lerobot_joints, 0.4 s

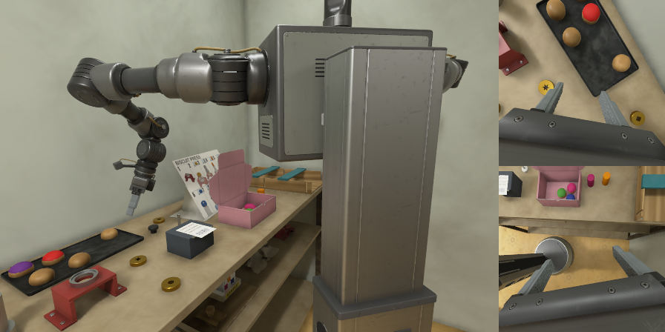R joints 102 60 -83 131 -74 13 102, 444 -258 369, 18 38 -91, 91 -43 0, 110. L joints 103 67 -136 112 -75 -22 -131, 358 576 148, -6 39 -92, 100 8 -3, 68. Torso joints 864. Base. Camera -550 334 440, 97 -18 -18, -19 -98 -3
{"right_j1.pos": 102.4, "right_j2.pos": 59.7, "right_j3.pos": -82.7, "right_j4.pos": 130.9, "right_j5.pos": -74.3, "right_j6.pos": 12.7, "right_j7.pos": 101.9, "right_grip.pos": 100, "left_j1.pos": 103.1, "left_j2.pos": 67.2, "left_j3.pos": -136.1, "left_j4.pos": 111.6, "left_j5.pos": -74.6, "left_j6.pos": -21.7, "left_j7.pos": -131.0, "left_grip.pos": 62, "t1.pos": 863.5, "forward.pos": 0.0, "left.pos": 0.0, "turn_left.pos": 0.0}

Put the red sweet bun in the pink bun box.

{"right_j1.pos": 102.3, "right_j2.pos": 59.7, "right_j3.pos": -82.8, "right_j4.pos": 130.9, "right_j5.pos": -74.2, "right_j6.pos": 12.6, "right_j7.pos": 101.8, "right_grip.pos": 100, "left_j1.pos": 97.8, "left_j2.pos": 74.0, "left_j3.pos": -132.2, "left_j4.pos": 93.1, "left_j5.pos": -70.3, "left_j6.pos": -21.9, "left_j7.pos": -147.2, "left_grip.pos": 63, "t1.pos": 863.7, "forward.pos": 0.0, "left.pos": 0.0, "turn_left.pos": 0.0}
